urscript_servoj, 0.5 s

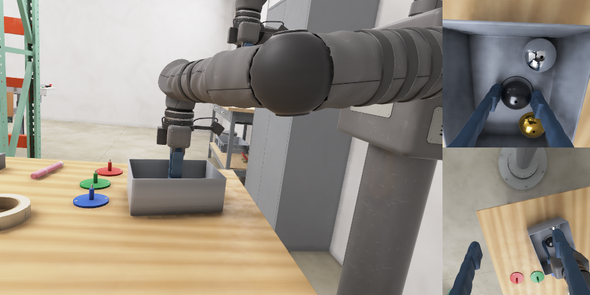R joints 106 37 -82 119 -112 122 -142, 400 -115 267, 0 0 -100, -7 100 0, 124. L joints 79 19 -90 87 -132 104 -135, 541 32 22, 0 0 -100, -16 99 0, 53. Camera 494 700 282, -8 -98 -21, -99 5 11
servoj([1.8527, 0.6487, -1.4379, 2.0759, -1.9584, 2.1314, -2.4759]) # right
rq_move(0) # right
servoj([1.3869, 0.3261, -1.5739, 1.5163, -2.3107, 1.8142, -2.3569]) # left
rq_move(147) # left

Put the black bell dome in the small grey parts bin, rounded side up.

servoj([1.3840, 0.3269, -1.5748, 1.5186, -2.3127, 1.8112, -2.3541]) # left
rq_move(166) # left
